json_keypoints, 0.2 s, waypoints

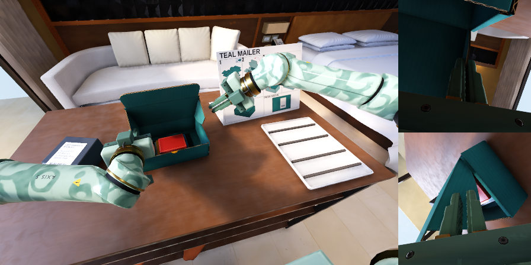R 580 -185 153, 33 65 -68, -45 -53 -72, 8. L 550 85 132, 95 3 -30, -4 100 -1, 2. Base. Head -16 46. Camera 197 -23 454, 67 -19 -72, -27 -96 0
{"right": {"points": [540.0, -263.3, 234.9, 585.9, -177.6, 163.3, 573.4, -192.4, 143.1]}, "left": {"points": [435.5, 81.1, 168.1, 549.5, 96.4, 132.1, 550.4, 74.2, 132.3]}, "base": [0.0, 0.0, 0.000], "head": [-0.278, 0.800]}

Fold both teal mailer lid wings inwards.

{"right": {"points": [549.1, -253.0, 261.7, 598.0, -176.3, 181.6, 577.9, -194.3, 159.6]}, "left": {"points": [435.7, 81.6, 167.2, 549.2, 95.6, 129.7, 550.0, 75.6, 129.9]}, "base": [0.0, -0.1, 0.000]}
